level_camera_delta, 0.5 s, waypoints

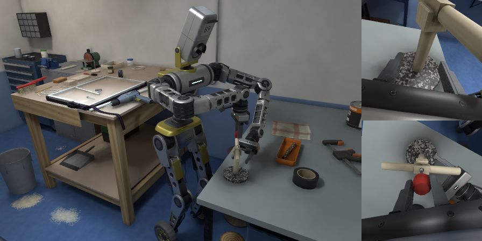R 258 599 1127, 0 100 0, -14 0 99, 31. L 283 761 1157, -58 33 -75, -79 0 61, 65. Base. Camera 845, -1 42 91, 100 3 0

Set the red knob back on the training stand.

R500500500500500500469 L474514466500500500500 B500500500
